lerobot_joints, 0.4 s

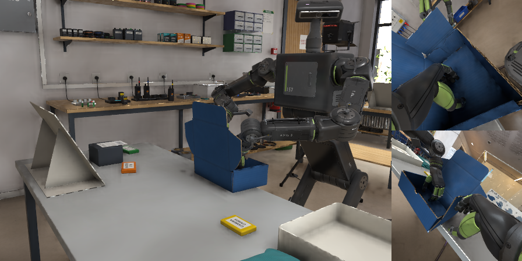R joints 24 63 -56 131 1 -36 62, 420 -142 883, 39 26 -88, 78 42 47, 46, tips 16 20 124, 21 80 125, 4 82 125, -13 85 122, -28 88 109. L joints 56 23 -66 69 90 -66 -61, 507 45 797, 1 0 -100, 6 100 0, 50, tips 15 -14 124, 21 -80 125, 4 -79 125, -13 -79 122, -28 -82 109. Torso joints 420. Base. Camera 1286 894 1202, -57 -80 -20, -81 58 1
{"right_j1.pos": 23.8, "right_j2.pos": 63.1, "right_j3.pos": -56.3, "right_j4.pos": 131.3, "right_j5.pos": 1.2, "right_j6.pos": -36.1, "right_j7.pos": 61.5, "right_grip.pos": 48, "right_thumb_x.pos": 15.9, "right_thumb_y.pos": 20.4, "right_thumb_z.pos": 124.4, "right_index_x.pos": 20.7, "right_index_y.pos": 79.6, "right_index_z.pos": 125.2, "right_middle_x.pos": 4.2, "right_middle_y.pos": 82.4, "right_middle_z.pos": 125.2, "right_ring_x.pos": -12.6, "right_ring_y.pos": 85.0, "right_ring_z.pos": 122.0, "right_little_x.pos": -27.7, "right_little_y.pos": 87.8, "right_little_z.pos": 108.8, "left_j1.pos": 56.5, "left_j2.pos": 22.9, "left_j3.pos": -66.5, "left_j4.pos": 69.0, "left_j5.pos": 89.7, "left_j6.pos": -65.8, "left_j7.pos": -60.7, "left_grip.pos": 52, "left_thumb_x.pos": 14.9, "left_thumb_y.pos": -14.1, "left_thumb_z.pos": 123.9, "left_index_x.pos": 21.4, "left_index_y.pos": -79.6, "left_index_z.pos": 125.2, "left_middle_x.pos": 4.3, "left_middle_y.pos": -79.3, "left_middle_z.pos": 125.1, "left_ring_x.pos": -12.6, "left_ring_y.pos": -79.4, "left_ring_z.pos": 121.6, "left_little_x.pos": -27.6, "left_little_y.pos": -81.9, "left_little_z.pos": 109.3, "t1.pos": 420.1, "forward.pos": 0.0, "left.pos": 0.0, "turn_left.pos": 0.0}

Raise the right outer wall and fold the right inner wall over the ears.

{"right_j1.pos": 50.6, "right_j2.pos": 62.6, "right_j3.pos": -76.5, "right_j4.pos": 121.6, "right_j5.pos": 35.3, "right_j6.pos": -23.5, "right_j7.pos": 32.3, "right_grip.pos": 61, "right_thumb_x.pos": 15.1, "right_thumb_y.pos": 14.1, "right_thumb_z.pos": 123.8, "right_index_x.pos": 21.6, "right_index_y.pos": 86.5, "right_index_z.pos": 125.1, "right_middle_x.pos": 4.2, "right_middle_y.pos": 83.0, "right_middle_z.pos": 125.2, "right_ring_x.pos": -12.6, "right_ring_y.pos": 82.7, "right_ring_z.pos": 122.0, "right_little_x.pos": -27.8, "right_little_y.pos": 84.0, "right_little_z.pos": 108.9, "left_j1.pos": 56.2, "left_j2.pos": 22.6, "left_j3.pos": -67.6, "left_j4.pos": 68.1, "left_j5.pos": 88.6, "left_j6.pos": -66.0, "left_j7.pos": -60.8, "left_grip.pos": 52, "left_thumb_x.pos": 15.0, "left_thumb_y.pos": -13.6, "left_thumb_z.pos": 124.4, "left_index_x.pos": 22.0, "left_index_y.pos": -76.1, "left_index_z.pos": 125.8, "left_middle_x.pos": 4.8, "left_middle_y.pos": -82.3, "left_middle_z.pos": 126.1, "left_ring_x.pos": -12.5, "left_ring_y.pos": -79.1, "left_ring_z.pos": 121.2, "left_little_x.pos": -28.1, "left_little_y.pos": -81.3, "left_little_z.pos": 108.9, "t1.pos": 419.7, "forward.pos": 0.0, "left.pos": 0.1, "turn_left.pos": 0.0}
